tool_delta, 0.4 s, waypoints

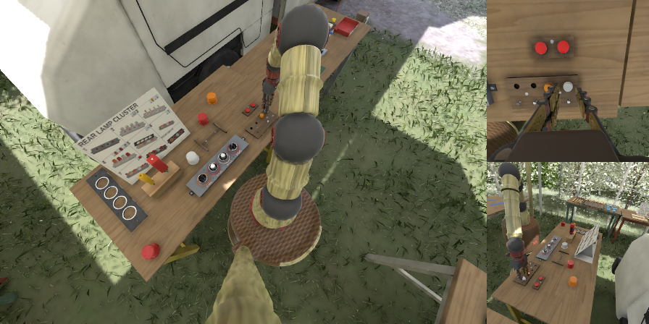R 145 809 708, 0 100 -1, 64 0 77, 34. Base. Camera 895, 0 92 39, 100 0 0

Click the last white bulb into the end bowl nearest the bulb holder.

R501500537 B500500500
